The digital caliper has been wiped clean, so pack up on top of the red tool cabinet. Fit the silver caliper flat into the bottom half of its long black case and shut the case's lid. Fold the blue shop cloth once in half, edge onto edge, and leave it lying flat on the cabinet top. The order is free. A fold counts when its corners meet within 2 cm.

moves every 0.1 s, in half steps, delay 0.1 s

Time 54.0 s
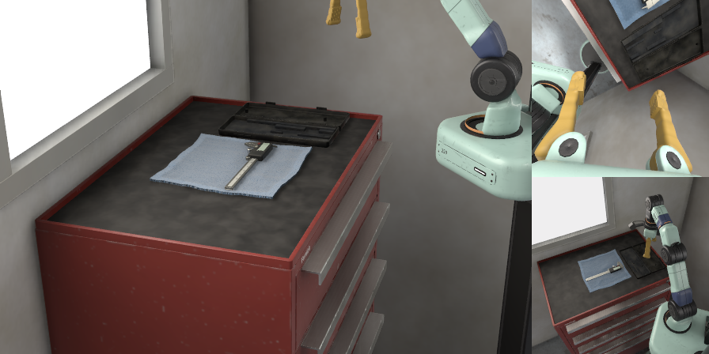C524 R535617679500600500456500590100e575584662

hold
R496506495500502500500
R489516487500508500500
R475532473500518500500
R461552457500526500500
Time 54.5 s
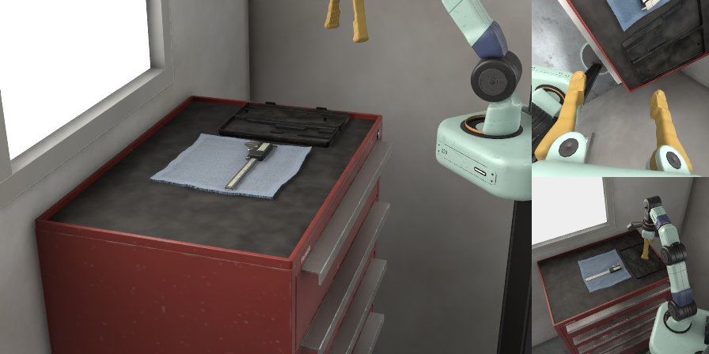C524 R532620676500600500462500592100e575584660

R450568446500532500500
R445576437500538500500
R442578436499540503500
R442580436499540503500
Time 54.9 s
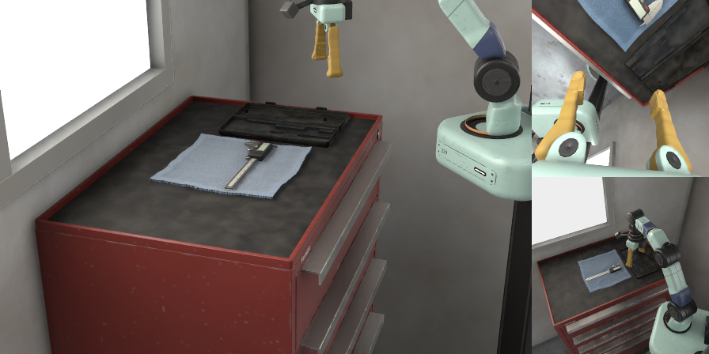C524 R523634665501600501484499599100e572585656

R442580434499540503500
R440580435499540503500
R440578437499540503500
R444576440499538503500
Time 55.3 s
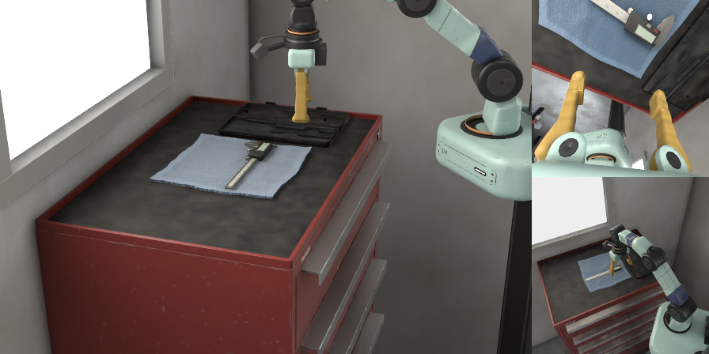C524 R510651652501600501513499599100e562593651

R457572452499530503500
R472566470499518503500
R486554486499508503500
R494542496
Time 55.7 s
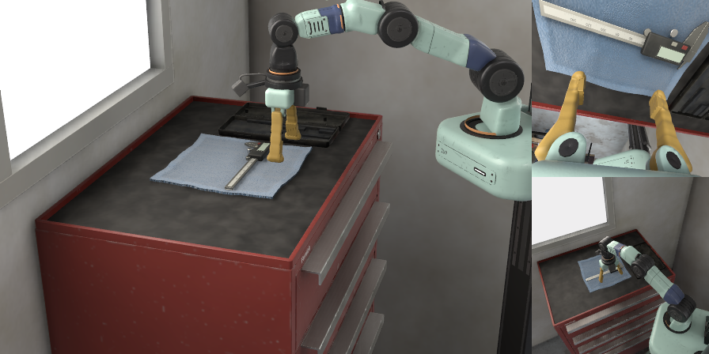C524 R503668643500600501531499595100e553606646

R498526501
R500510500498500501500
R500500500
hold
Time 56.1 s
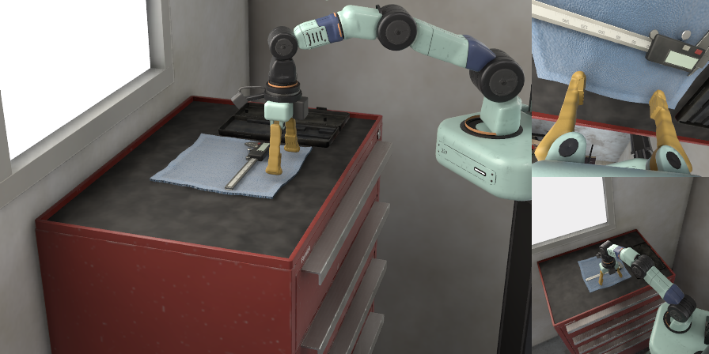C524 R502671643500600500532500595100e553606646

hold
R500502500
R498506501
R498510501
R500510500
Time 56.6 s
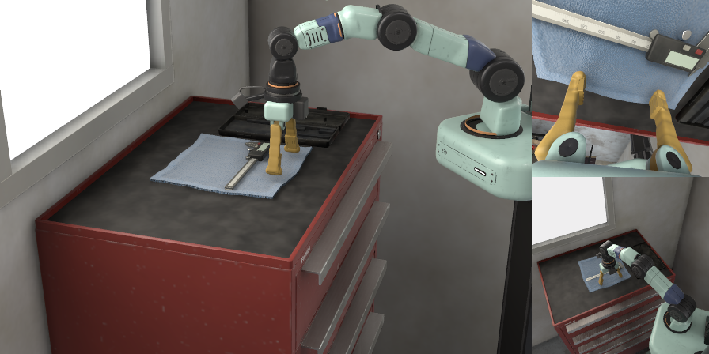C524 R502672643500600500532500595100e553607646

R500510500
R500508500
R500508500
R500508500
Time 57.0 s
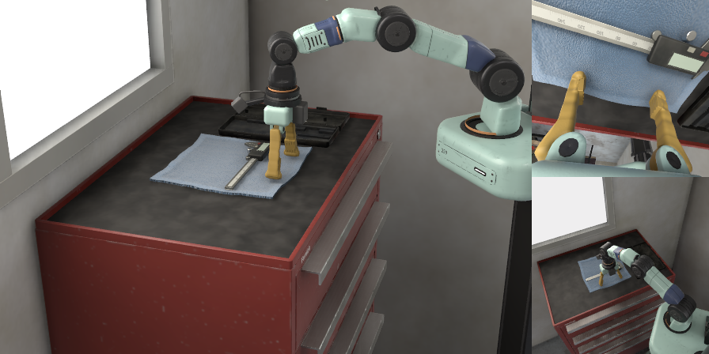C524 R502674643500600500532500595100e553607646

R500510500
R500510500
R500500500
hold
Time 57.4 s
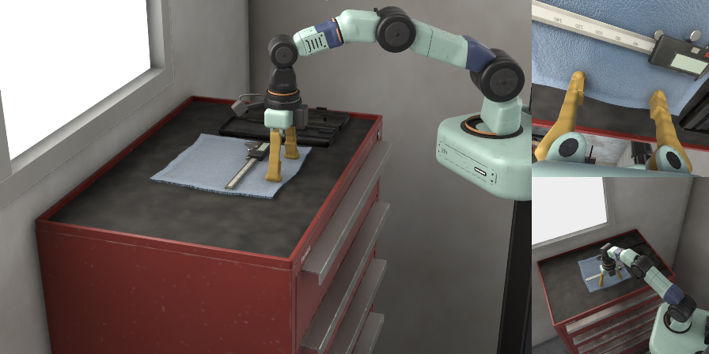C524 R502675643500600500532500595100e552607646

hold
hold
hold
hold
R506504498
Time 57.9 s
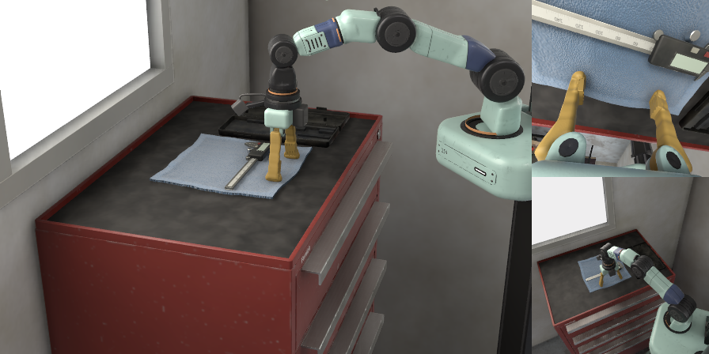C524 R502675643500600500532500595100e552607646

R514506497
R529504492
R541504485
R549504482
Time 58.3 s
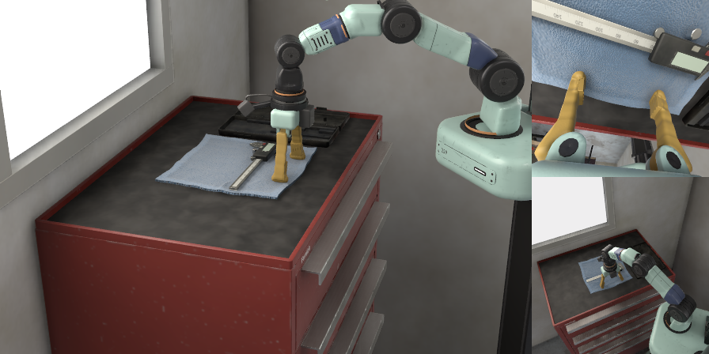C524 R507675641499600500532500595100e556601645

R551504483
R546504485
R536504487
R521504492
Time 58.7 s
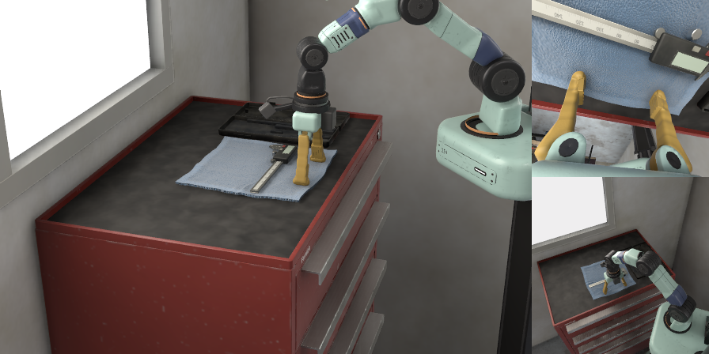C524 R517675638499600500532500595100e562593644

hold
hold
hold
R502488499
R500470500500502500490
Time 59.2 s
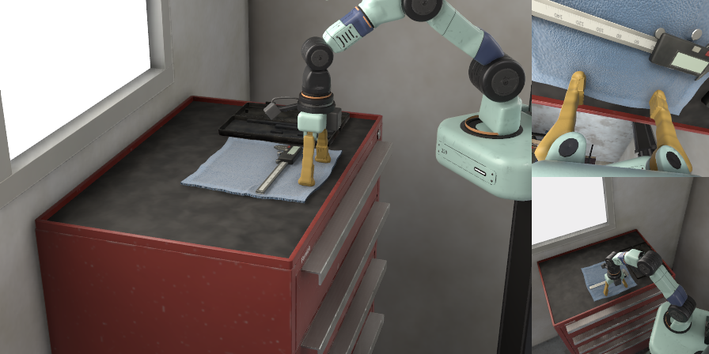C524 R517675638500600500532500595100e563593644

R497452503500512500490
R492446507500524500460
R488466513499544498500
R482488520499564498500
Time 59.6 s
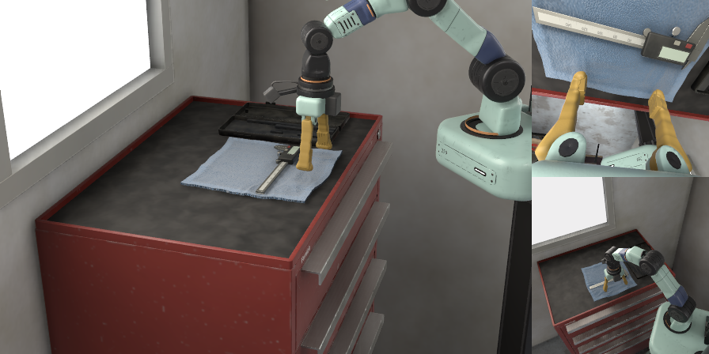C524 R517666638500600500540500592088e565590645

R479498523502572499500
R479500523502572499500
R479500523500574500500
R480500522500574500500
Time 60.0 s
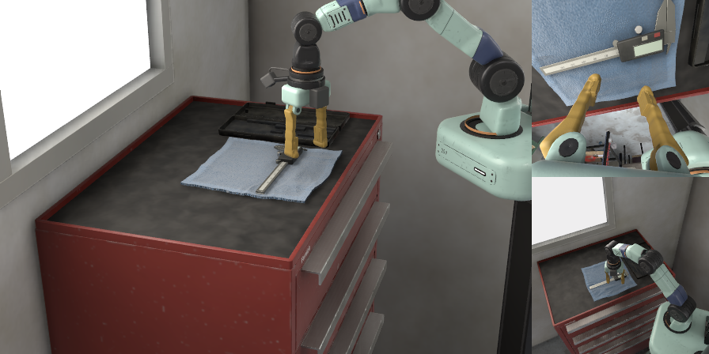C524 R512664644501600500583499556060e561594647

R480500522500572500500
R480500520501572502500
R480500520503572501500
R480500520502570499500
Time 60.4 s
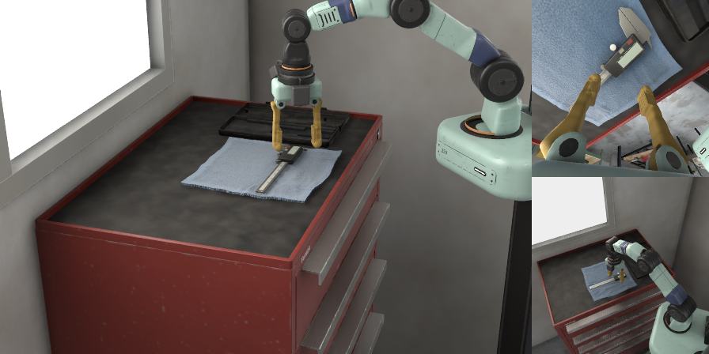C524 R509664648501600500599499511060e558597649

R485500516500556500500
R490500512500538500500
R494500507500518500500
hold
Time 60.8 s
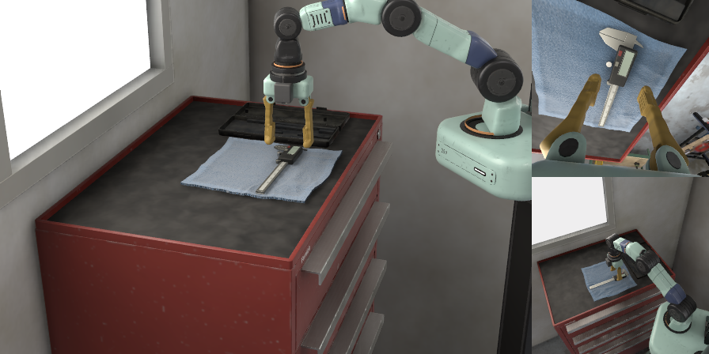C524 R505664651501600500595499470060e555601650

hold
hold
R500510500500502500492
R497522499500504500500
R497528499
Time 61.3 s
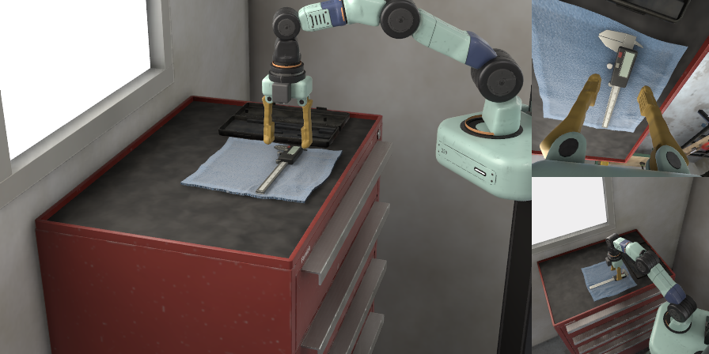C524 R505665651501600500594499467060e555602651

R499528498
R500524500
R500518500
R500510500
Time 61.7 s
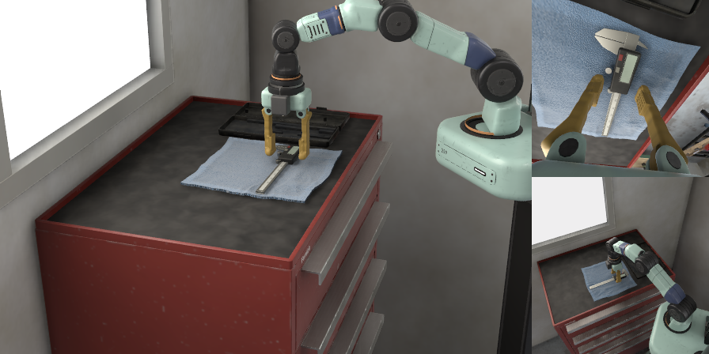C524 R505671651501600500594499466052e554604651

hold
hold
R500500500500502500471
hold
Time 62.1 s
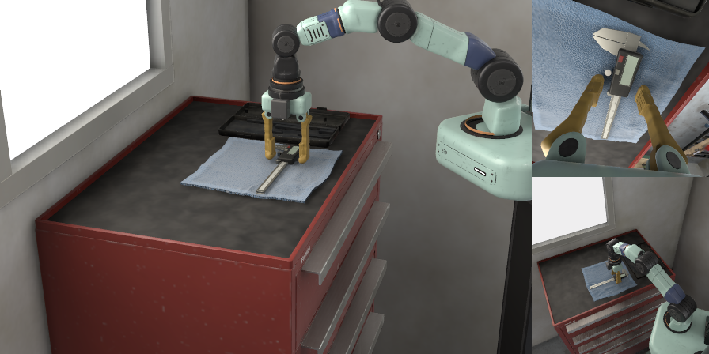C524 R505672651501600500594499466052e554604650

R501500502500500500500
hold
R500500500
hold
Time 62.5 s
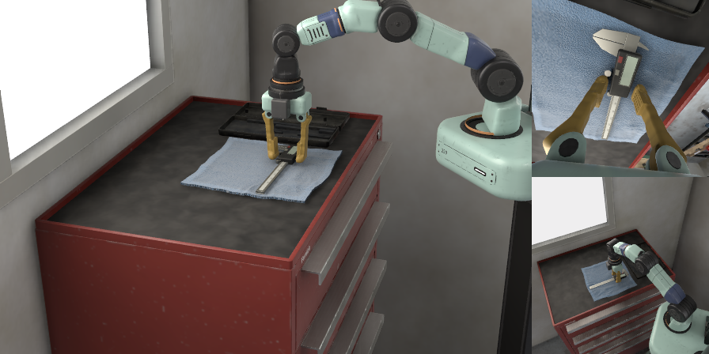C524 R505672651501600500594499465030e554604651

hold
hold
R500486500500500500504
R499470503500498500500
R497460514503486501500
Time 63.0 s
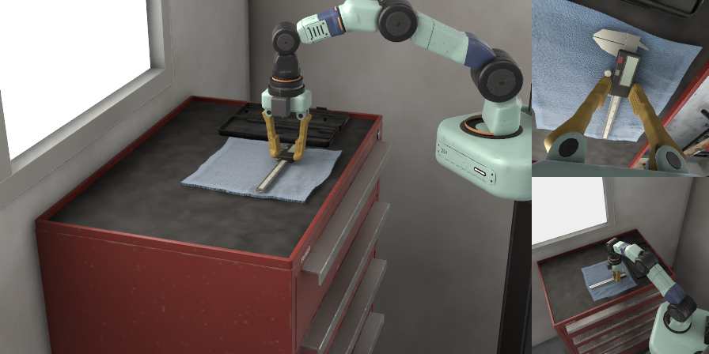C524 R504669651501600500594499466030e554603651

R493458528506470504500
R490466542508458505500
R487478552510450505500
R486486554512448504500
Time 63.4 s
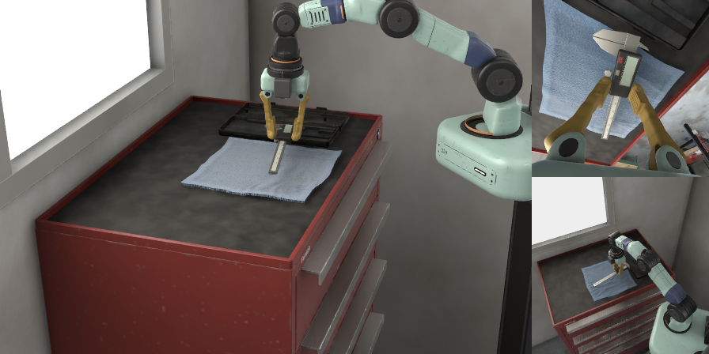C524 R502662660497600505600503495030e555602653

R486486554512446504500
R487484552510446505500
R487484552511446507500
R487484552511446507500
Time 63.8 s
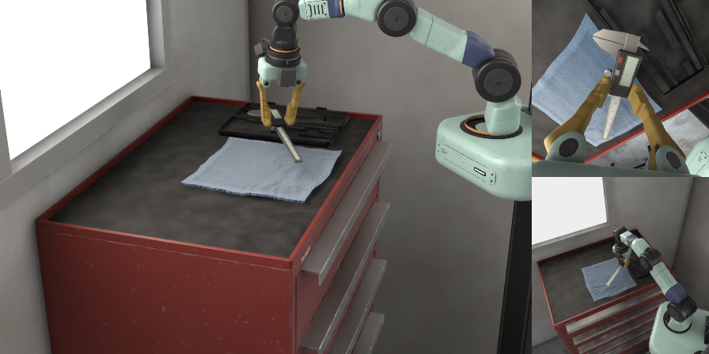C524 R499659671490599510594506535030e556602657

R487484552511446507500
R485484552511446507500
R485484552513446506500
R487484552512446504500
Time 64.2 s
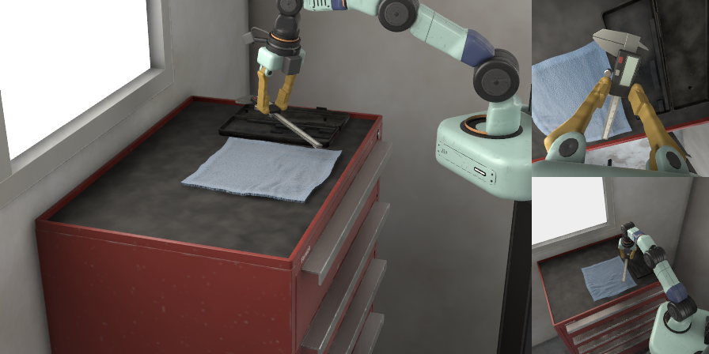C524 R496656682481597512572505569030e557602662

R487484552510446505500
R490486548510448505500
R494488543511452507500
R496502529508466504500
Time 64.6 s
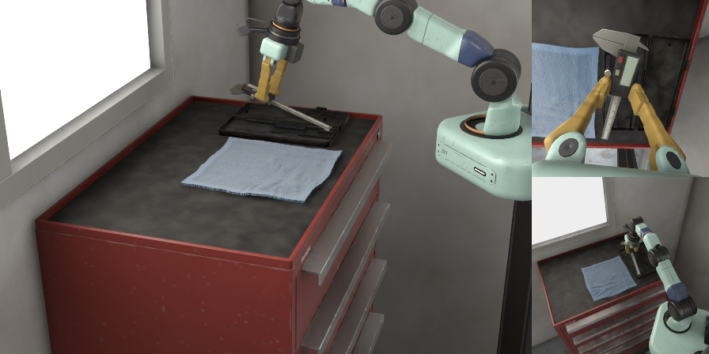C524 R494653693473596511540501592030e557604668

R495514515504484500500
R496512506
R498504501
hold
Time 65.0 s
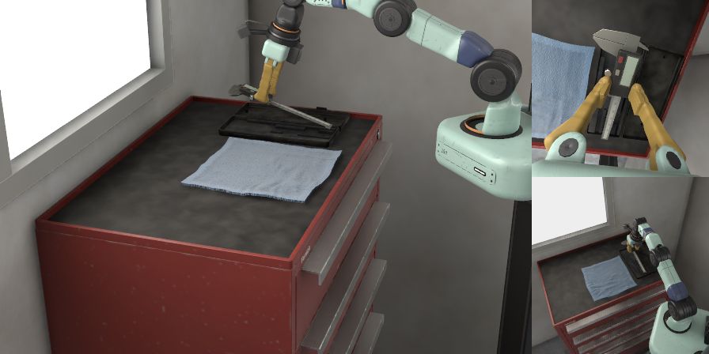C524 R494656695472595510534500594030e557606669

hold
hold
hold
R501510502500500500506
R503520503
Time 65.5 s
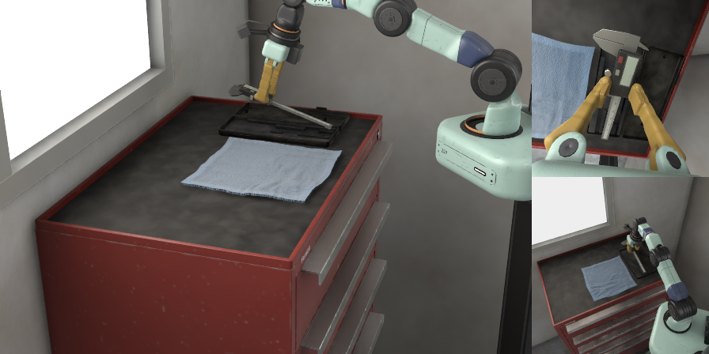C524 R494655695472595511534500594030e557606669

R501524504
R499526503499500498500
R494536502
R491540503
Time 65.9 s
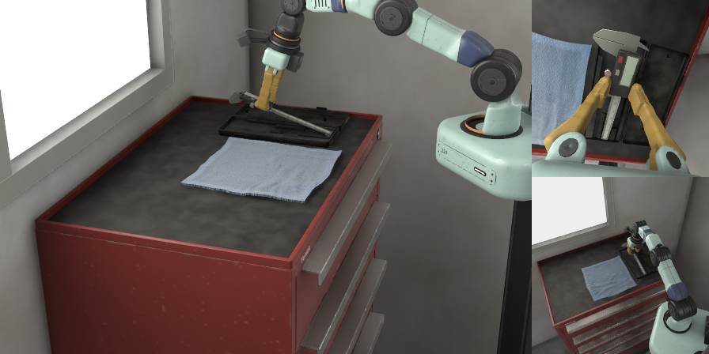C524 R494662695473596510534500594030e556608670

R489540504
R492536503
R496526501
R498516501501500502510
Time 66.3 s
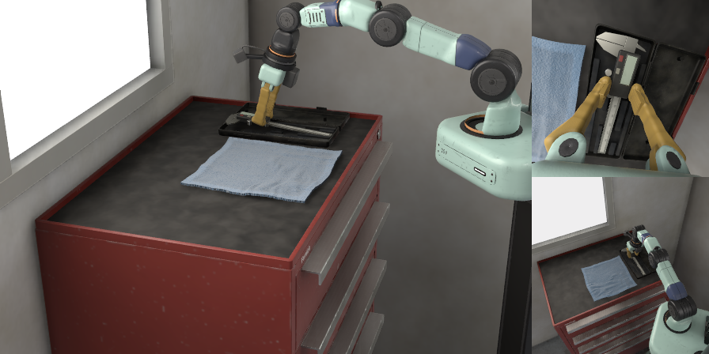C524 R492669696473596510534499594030e555612670

R500506500501500502505
hold
hold
R498500501
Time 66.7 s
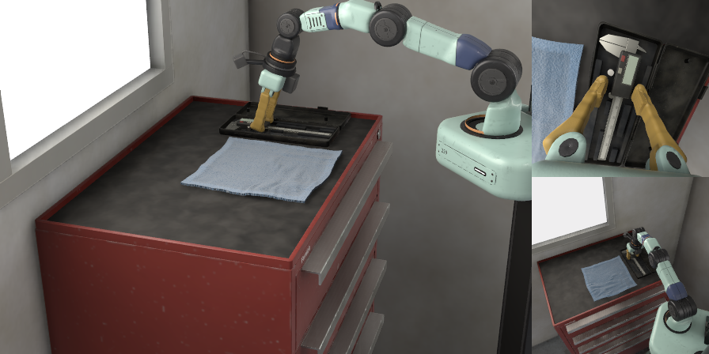C524 R492672696472596510534500594040e555611670

hold
hold
hold
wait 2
R504484499
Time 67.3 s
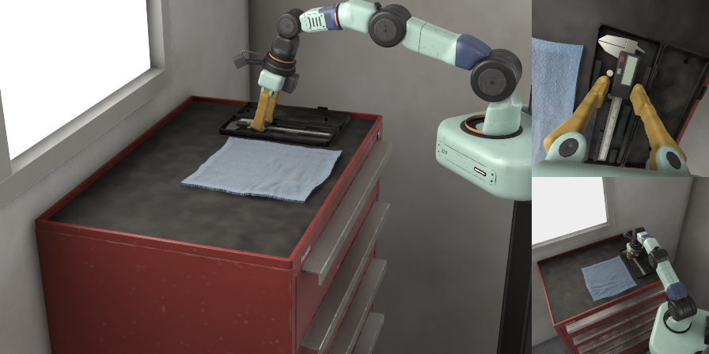C524 R491672696472595510534499594035e555612670

R508466499497500499489
R516452498493506498500
R528450500486514497500
R546468502471530491500
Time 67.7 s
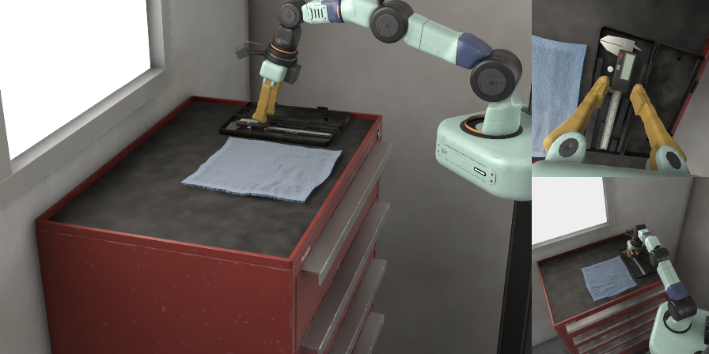C524 R494664696473596508537503593031e557608671

R562490505457544488500
R569502507450550486500
R569502507448550485500
R566502506448552485500
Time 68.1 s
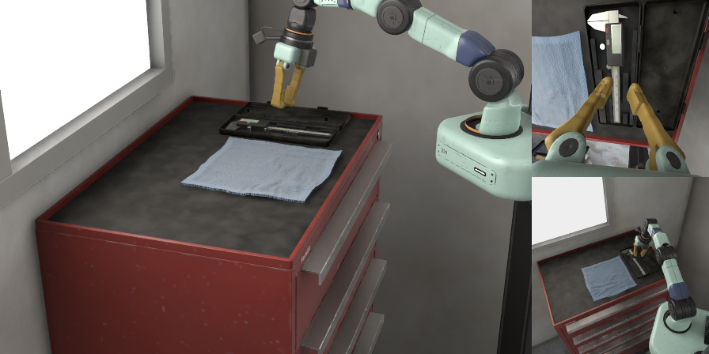C524 R507661697480597485564525572024e561608679

R562504507448552485500
R558504508448552485500
R557502511448550485500
R554500512448550485500
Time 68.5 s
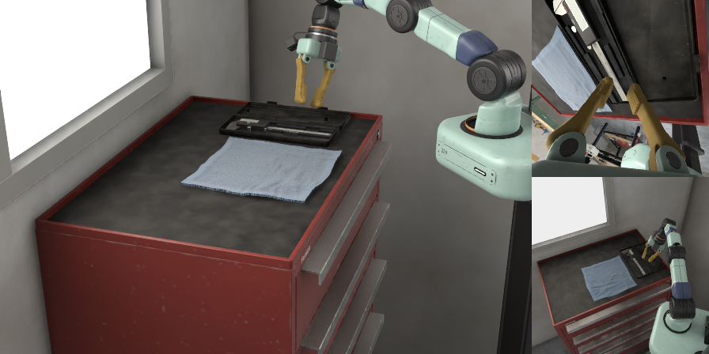C524 R518661699478589460586537536024e566610686

R550500516448552485500
R549500518450552484500
R548500521450550484500
R547500523450548486500
